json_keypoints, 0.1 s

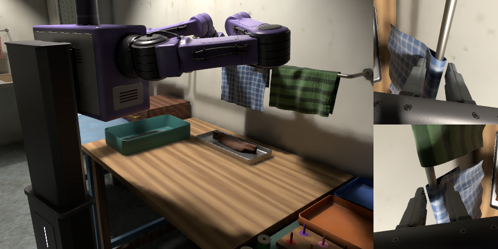R 606 -285 358, 69 -15 -71, -69 15 -71, 34. L 648 -91 357, 69 -14 -71, 69 -15 71, 34. Base. Camera -513 -853 536, 72 61 -32, 65 -76 -1
{"right": {"points": [523.6, -268.0, 442.6, 625.1, -289.4, 376.5, 587.8, -281.6, 338.6]}, "left": {"points": [565.1, -74.0, 442.1, 666.7, -95.4, 376.1, 629.2, -87.2, 337.9]}, "base": [0.0, 0.0, 0.000]}

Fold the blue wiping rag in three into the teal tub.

{"right": {"points": [523.4, -267.5, 442.2, 624.3, -288.9, 375.6, 588.0, -281.3, 338.7]}, "left": {"points": [565.3, -73.5, 441.8, 666.4, -94.9, 375.4, 630.0, -86.9, 338.2]}}
